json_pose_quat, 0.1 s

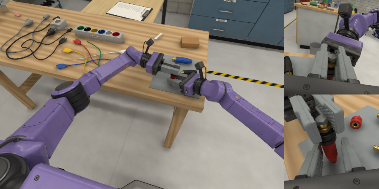R 615 17 39, 45 80 -39, 87 -49 1, 36. L 613 12 100, -13 -99 0, -99 13 2, 18. Camera 116 20 576, 56 16 -81, 28 -96 0
{"right": {"position": [0.615, 0.017, 0.039], "rotation": [0.277, -0.718, -0.425, -0.478], "gripper": 0.036}, "left": {"position": [0.613, 0.012, 0.100], "rotation": [0.535, 0.470, -0.528, 0.462], "gripper": 0.018}}

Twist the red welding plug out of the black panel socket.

{"right": {"position": [0.616, 0.018, 0.039], "rotation": [0.271, -0.725, -0.401, -0.490], "gripper": 0.000}, "left": {"position": [0.615, 0.013, 0.088], "rotation": [0.530, 0.477, -0.530, 0.458], "gripper": 0.000}}
